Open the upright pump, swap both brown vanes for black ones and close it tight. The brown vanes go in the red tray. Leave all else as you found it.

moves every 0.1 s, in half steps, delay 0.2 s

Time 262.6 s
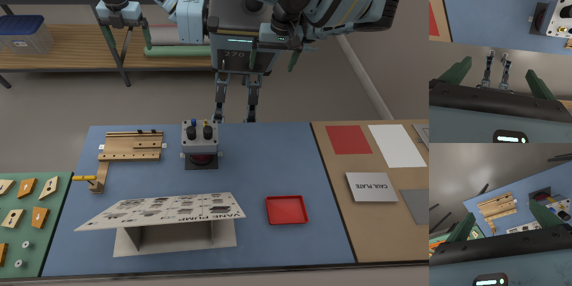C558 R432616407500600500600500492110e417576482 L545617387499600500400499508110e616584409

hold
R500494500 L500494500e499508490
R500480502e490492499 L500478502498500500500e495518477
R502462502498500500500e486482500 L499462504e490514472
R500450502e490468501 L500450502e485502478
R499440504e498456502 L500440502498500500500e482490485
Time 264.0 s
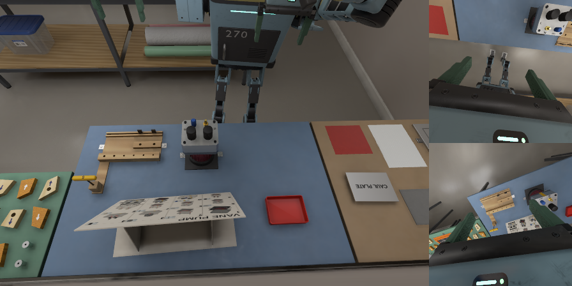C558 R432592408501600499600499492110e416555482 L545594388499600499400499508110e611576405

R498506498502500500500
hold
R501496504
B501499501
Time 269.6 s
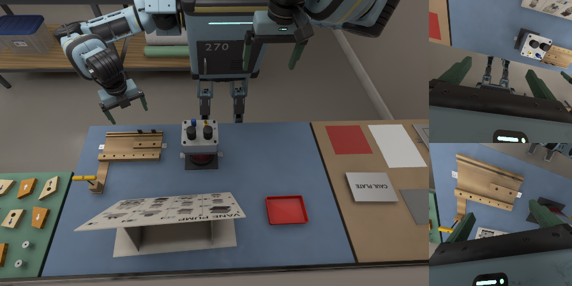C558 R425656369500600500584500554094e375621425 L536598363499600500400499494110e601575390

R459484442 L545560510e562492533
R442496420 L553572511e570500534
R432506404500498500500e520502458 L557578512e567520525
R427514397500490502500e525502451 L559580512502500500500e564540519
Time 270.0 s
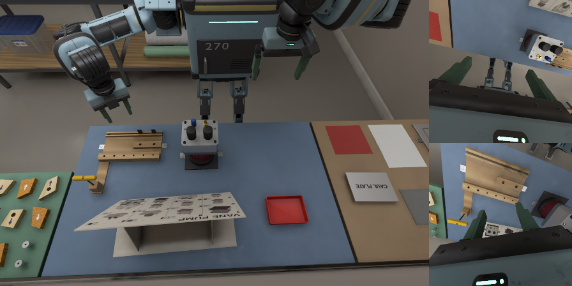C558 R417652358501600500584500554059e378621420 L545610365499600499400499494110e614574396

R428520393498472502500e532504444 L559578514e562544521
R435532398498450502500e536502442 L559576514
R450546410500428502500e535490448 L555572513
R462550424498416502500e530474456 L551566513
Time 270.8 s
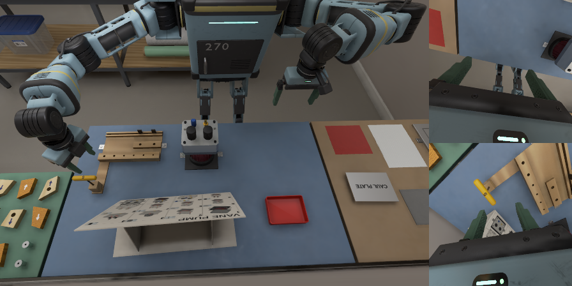C558 R396667323501600501519499598059e392619399 L568641370499600500400499494110e636591406

R494514485498476502500 L512514504
R497506494498490500500 L506506501
R498502498500496500500
hold
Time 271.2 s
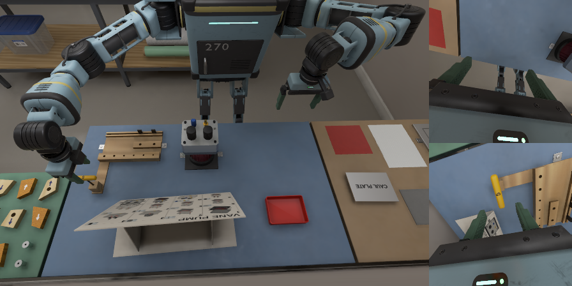C558 R394671319500600500497500600059e394620396 L571644370499600500400499494110e639593408

hold
hold
R492514501500500500473
R482530500
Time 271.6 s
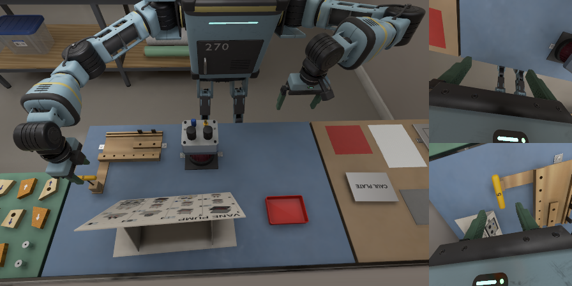C558 R394671318500600500496500600059e395620396 L571644370499600500400499494110e639593408

R474550500
R472562498
R478564499
R490558499
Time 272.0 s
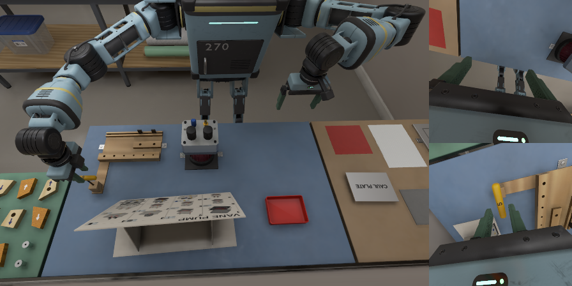C558 R390678319500600500496500600032e395622395 L571644370499600500400499494110e639593408

R498546500
R500534500
R498518500
R500508500
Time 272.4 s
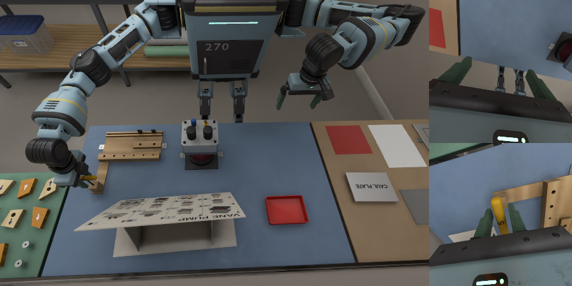C558 R388690318500600500496500600032e397627395 L571644370499600500400499494110e639593408

hold
hold
hold
R500500500500500500468
hold
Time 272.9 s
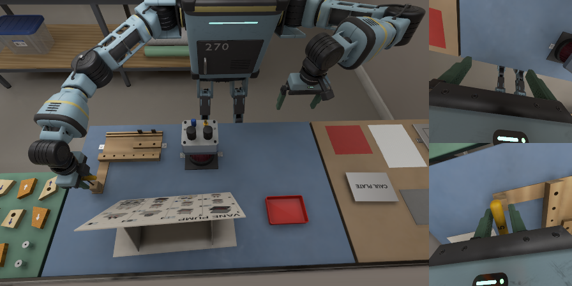C558 R388692318500600500496500600032e398628394 L571644370499600500400499494110e639593408

hold
hold
hold
hold
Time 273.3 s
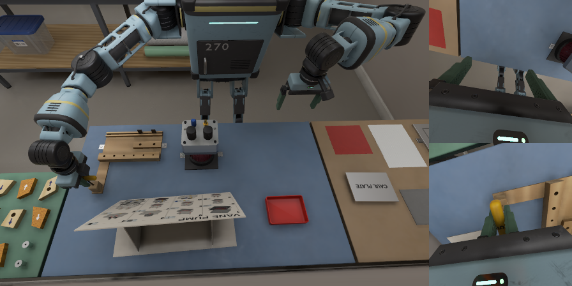C558 R388692318500600500496500600015e398628394 L571644370499600500400499494110e639593408

R500490500
R500470500
R500452500
R500440500
R500430502e487466504
R502416502e489462505
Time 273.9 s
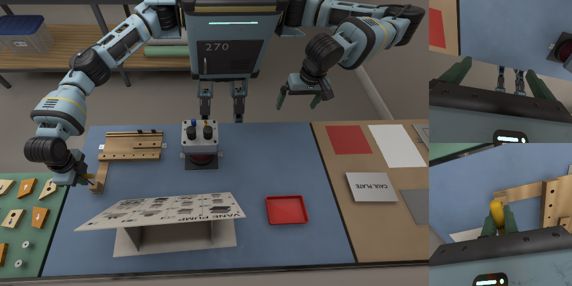C558 R388686318500600500496500600015e397626395 L571644370499600500400499494110e639593408

R513408510e485462510
R536406521500502500500
R560412536
R580418547
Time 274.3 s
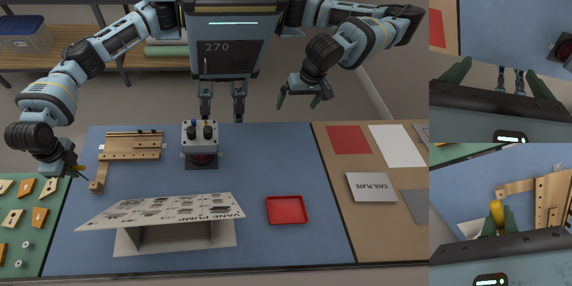C558 R390666320500600500496500600015e392617398 L571644370499600500400499494110e639593408

R592424553
R593428555
R597430556500502498500e493476509
R599438558500504498500e495458505
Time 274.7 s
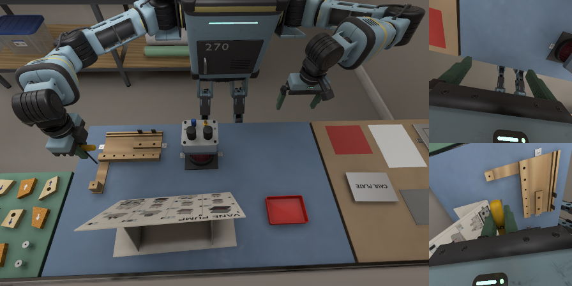C558 R404651328499600499497501600015e388614402 L571644370499600500400499494110e639593408

R603446558502510498500e500450502
R607456561502516498500e507454495
R611466561500520498500e514462488
R612478564500526498500e518464484
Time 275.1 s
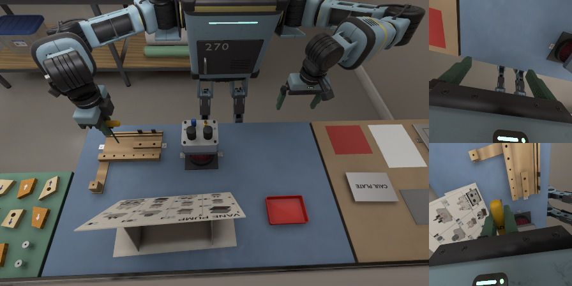C558 R425638341500600499500501600015e387607404 L571645370499600500400499494110e639593408

R614490566502532498500e526474475
R616498566500536498500e533480468
R611506561500536498500e539484463
R599506556502534498500e541484463
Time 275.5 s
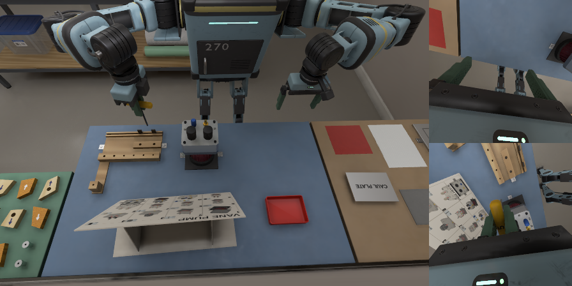C558 R451632356499600499522501598015e392598399 L571644370499600500400499494110e639593408

R581506543502528498500e539486467
R556504530500518498500
R532502516500510498500
R515500508
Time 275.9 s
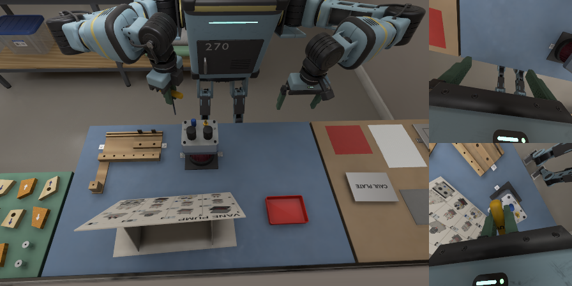C558 R469633366499600500542501591015e399596393 L571644370499600500400499494110e639593408

R506502503500502498500
hold
R500500500
hold
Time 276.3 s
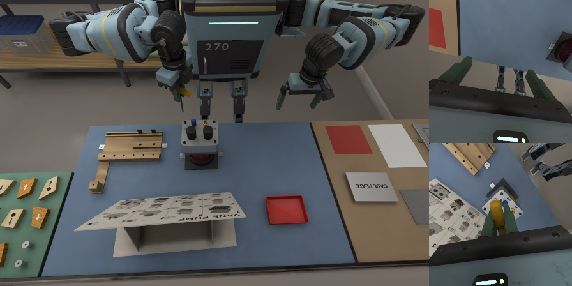C558 R473633368500600500546500589015e401595391 L571644370499600500400499494110e639593408

hold
R504522499
R508544497
R508550497
R506540499
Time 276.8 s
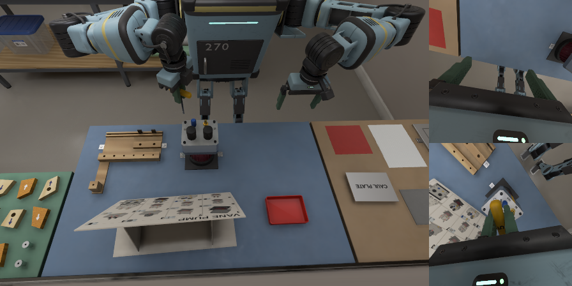C558 R474637368500600500546500589015e401596391 L571644370499600500400499494110e639593408

R504526499500500500500
R502512500
hold
hold
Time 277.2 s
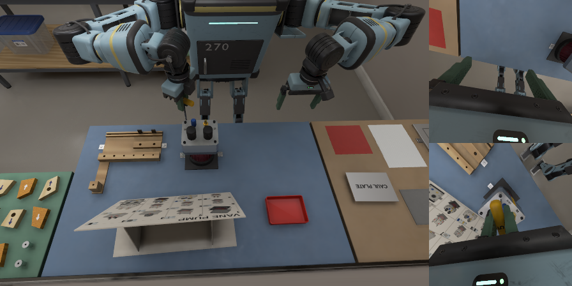C558 R475644368500600500546500589015e402600390 L571644370499600500400499494110e639593408

R496508501
R492516503
R494516503
R498512502500498502500
R500510500500488502500
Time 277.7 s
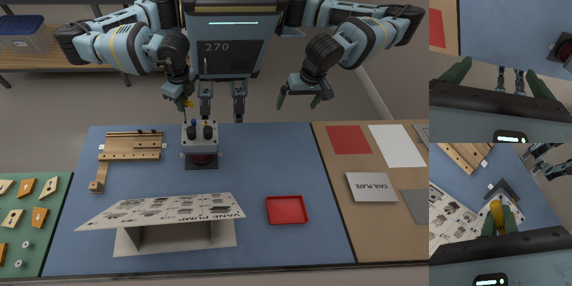C558 R474646368500600500546500589015e400602391 L571644370499600500400499494110e639593408

R500508498500474500500
R500508498502450500500e500502500
R501510496502426500500e498506500
R501510496502404500500e500508498
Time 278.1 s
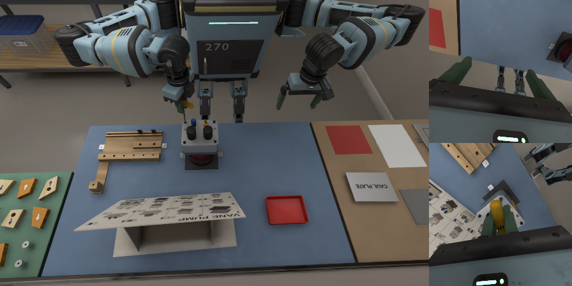C558 R474648368499600500538501593015e401603390 L571644370499600500400499494110e639593408

R501510496502392500500e500512498
R503506496500388500500e500512498
R502504498500386500500
R504504499500384500500
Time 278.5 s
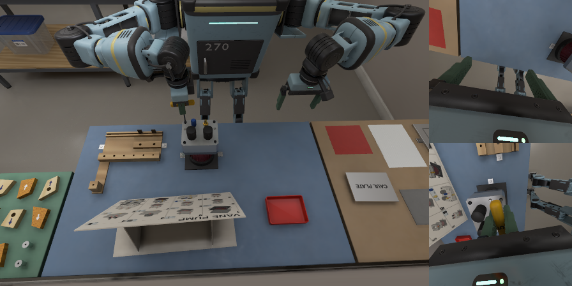C558 R474648368500600501474499597015e401604390 L571645370499600500400499494110e639593408

R504504499502386500500e505506497
R504504499502392500500
R504504499500404500500
R502504500500428500500
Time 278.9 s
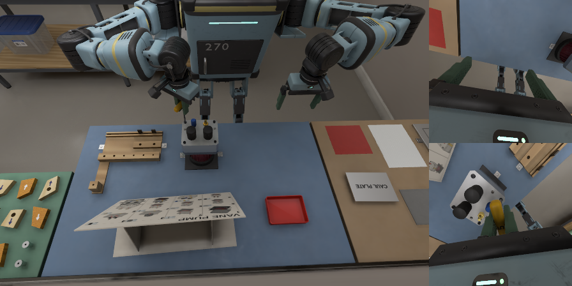C558 R474648367499600500411499545015e402605389 L571644370499600500400499494110e639593408

R502506500500452500500
R502506500500476500500
hold
hold
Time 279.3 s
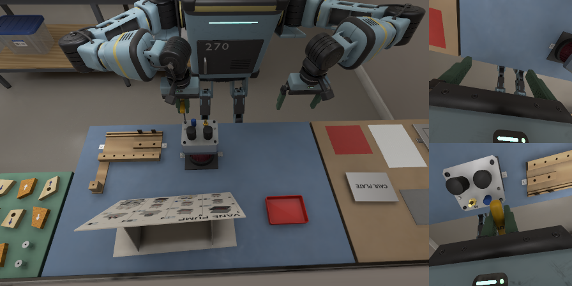C558 R475648367499600500401499490015e402607389 L571644370499600500400499494110e639593408

R500502500
R500500500
R500492500
R500480500
R500468500500506500500e502478500
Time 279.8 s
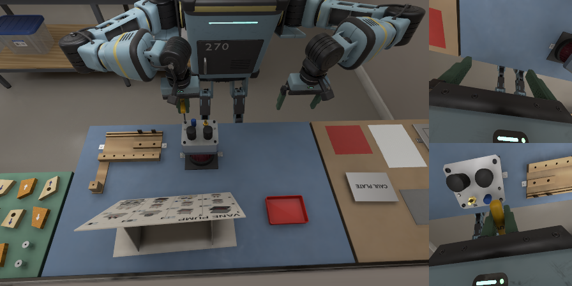C558 R475648367499600500401499489015e402607389 L571644370499600500400499494110e639593408

R502460500500512500500e504472499
R506456501500522500500
R510458499500532500500
R520468501500550500500
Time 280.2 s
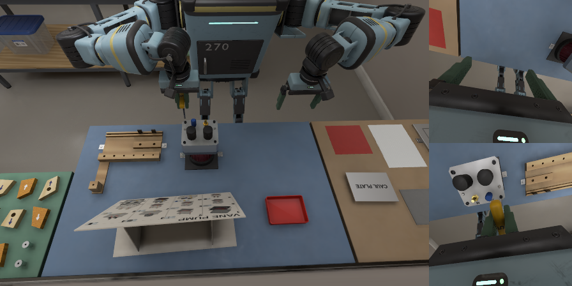C558 R475640367500600500400500498015e403602388 L571645370499600500400499494110e639593408

R532484502500568500500
R544494502500584500500e533478482
R550498503498592498500e537476483
R550500503498598498500e539478483
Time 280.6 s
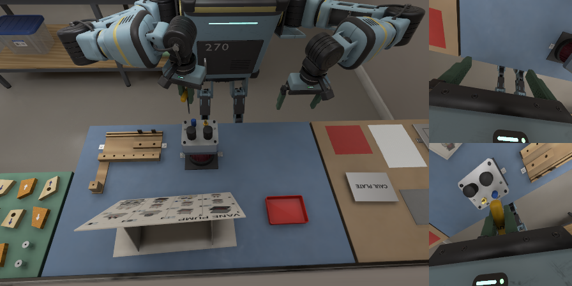C558 R480636368499600500407499536015e407599386 L571644370499600500400499494110e639593408

R550502503500600498500e543482482
R550500503500600500500e541480483
R550500503498600500500e544476486
R546504504498594500500e540482487
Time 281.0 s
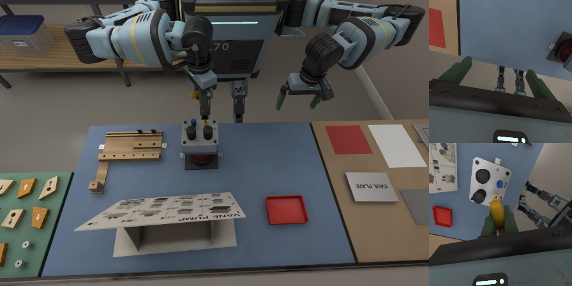C558 R493635368500600500462500593015e418593382 L571644370499600500400499494110e639593408

R542508504500586498500e538486489
R530522502500572498500e523492493
R516530500498558498500e513502496
R506534499500540500500e503510496
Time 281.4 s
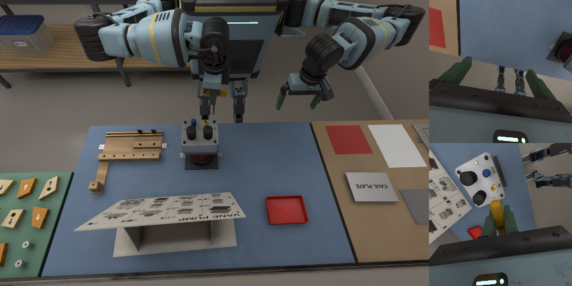C558 R502638369499600500524500597015e425589379 L571644370499600500400499494110e639593408

R502532500500528500500
R500520500500516500500
R500510500
hold
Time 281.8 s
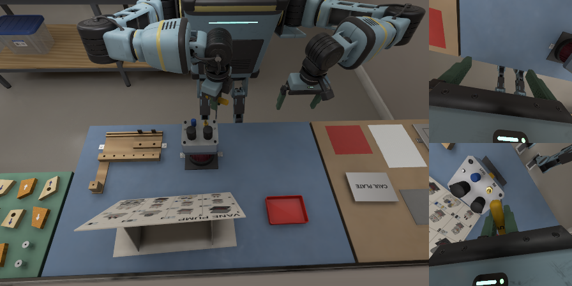C558 R502644369499600500546500589015e426591379 L571644370499600500400499494110e639593408

R500500500500500500500
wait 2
R494508503
R489516505498500498500
R491516505
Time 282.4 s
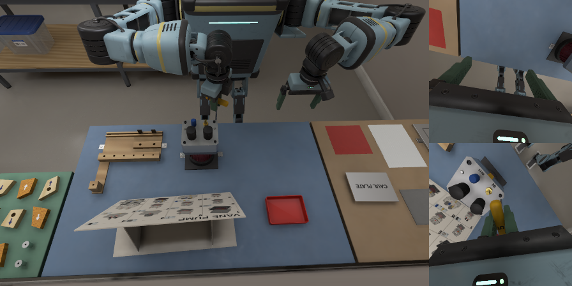C558 R502644369499600500546500589015e426592379 L571644370499600500400499494110e639593408

R496510501500498498500
R500510500500488500500
R500510498500474502500
R500508498500450502500
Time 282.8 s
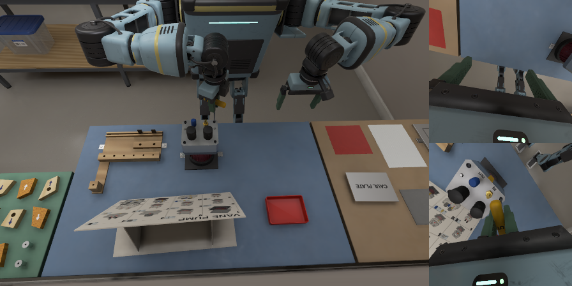C558 R501647370501600500545500589015e424593379 L571644370499600500400499494110e639593408

R501510496500426500500
R501510496502406500500e496514497
R501510496502392500500e503514496
R503506496500386502500e501514496
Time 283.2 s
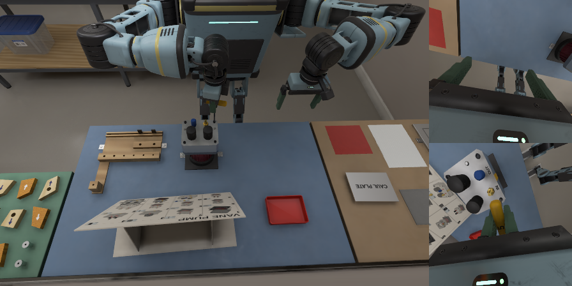C558 R501648369500600499512501599015e424595379 L571644371499600500400499494110e639593408

R503506496498384502500
R503506496500386500500
R503506496500388500500e502512498
R502506498500394500500
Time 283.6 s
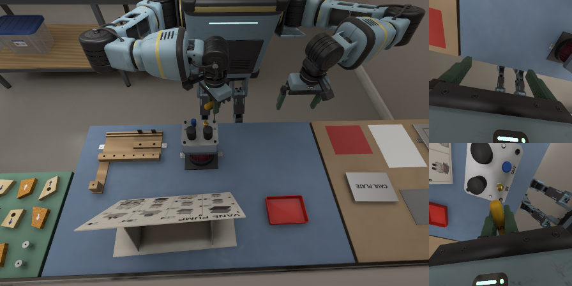C558 R501648369500600500429500570015e424599378 L571644371499600500400499494110e639593408

R504506499500404502500
R502506498500428502500
R502506498500452500500
R500506498500476500500
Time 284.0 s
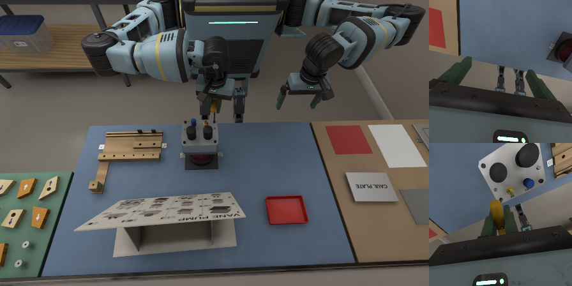C558 R502648368500600500401500511015e425600377 L571644370499600500400499494110e639593408

hold
R500506500498498500500
hold
R500506498500500500500
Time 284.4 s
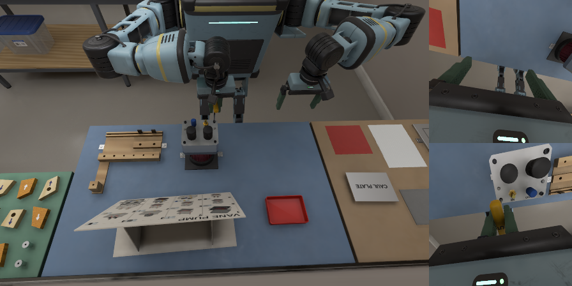C558 R502648368500600500401500489015e425601377 L571644370499600500400499494110e639593408

hold
hold
R500504500
R500500500
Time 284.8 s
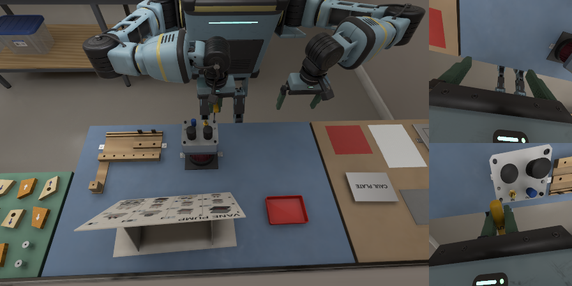C558 R502648368500600500401500488015e425601377 L571644370499600500400499494110e639593408

R500492500
R500482498500502500500
R500472498500510500500
R500470498500520500500e497476504
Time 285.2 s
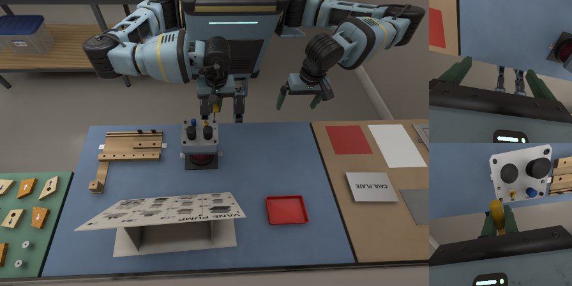C558 R502648368500600500401500488015e425601377 L571644370499600500400499494110e639593408

R499476492500536500500e499474504
R500484484500552500500
R502492474500572500500
R503496466500586500500
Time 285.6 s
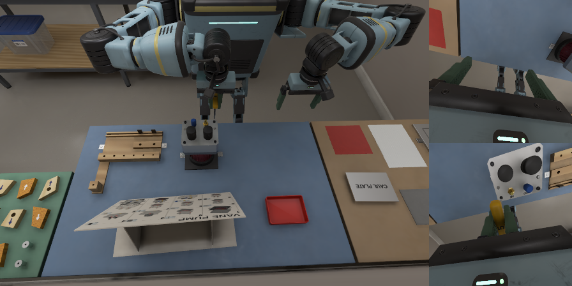C558 R502642367500600500400500509015e426596378 L571644370499600500400499494110e639593408

R501498462498596498500
R501498460498602498500e506486501
R502500458500602500500e512484500
R504500458500602500500e514488498
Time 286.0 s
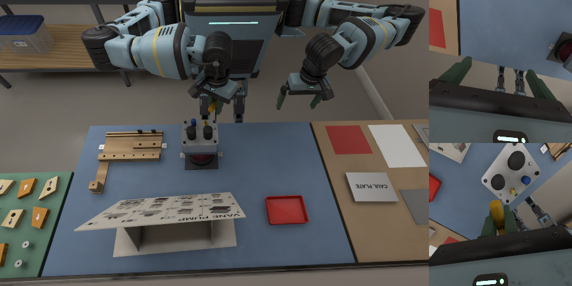C558 R502641361500600500420500560015e427595377 L571644370499600500400499494110e639593408

R503500460498604498500e512492498
R501502462498602498500e510492499
R500504470500590498500e510494499
R501510478500574500500e508496499
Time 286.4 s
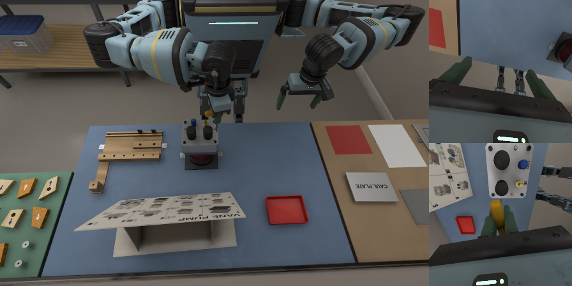C558 R503641351500600499493501600015e430592377 L571644370499600500400499494110e639593408

R502516488500554500500
R501514496500536500500
R500508500500518500500
R500504500500508500500
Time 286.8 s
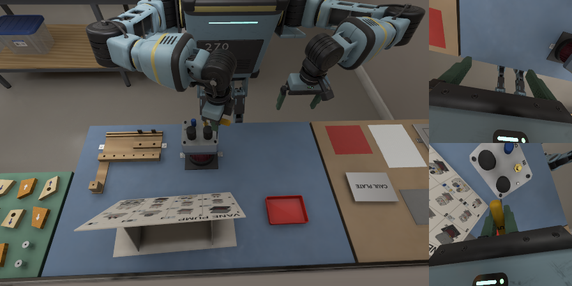C558 R503644347500600500541500591015e431592377 L571645370499600500400499494110e639593408

R500500500
hold
hold
R495508503
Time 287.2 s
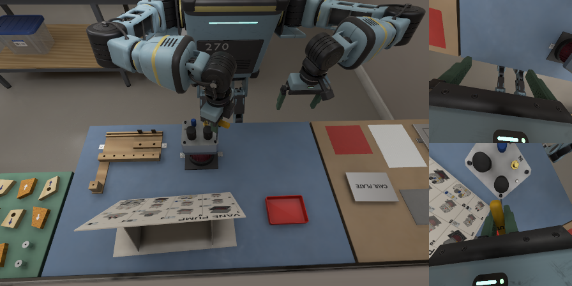C558 R503644347500600500547500589015e431592377 L571644370499600500400499494110e639593408

R491516507
R493518505
R498512502500498500500
R500510500500488500500
R500508498500474500500
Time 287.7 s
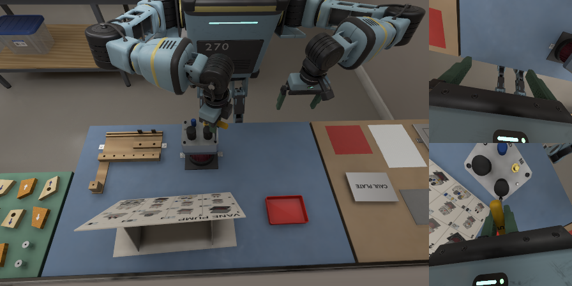C558 R502647348500600500546500589015e430594377 L571644370499600500400499494110e639593408

R498506498500450500500
R498508498502426500500e500508498
R500508498502406500500e500508498
R501508496500392502500e503512496
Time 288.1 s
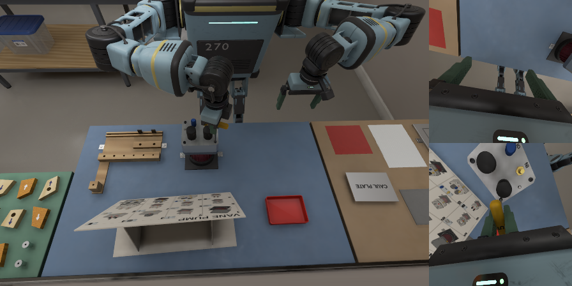C558 R502648348500600499528500596015e430595377 L571644370499600500400499494110e639593408

R503504496500388502500e505512497
R502504498500386502500
R502504498500386500500
R502504498500388500500e502508498
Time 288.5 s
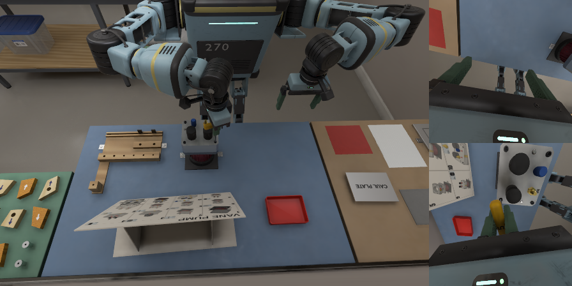C558 R502649347500600500455500589015e430597376 L571644370499600500400499494110e639593408

R504504499502392500500
R504504501500404502500
R502504500500426500500
R502504500500452500500
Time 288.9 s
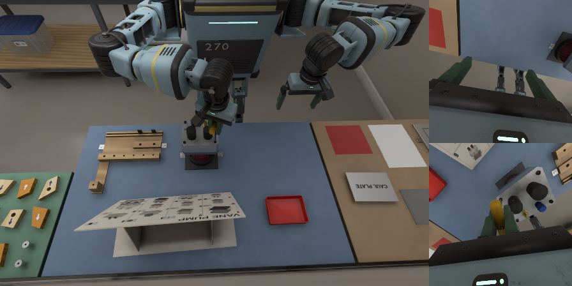C558 R502649346500600500402500520015e431600376 L571644370499600500400499494110e639593408

R500504500500476500500
hold
R500504500
hold
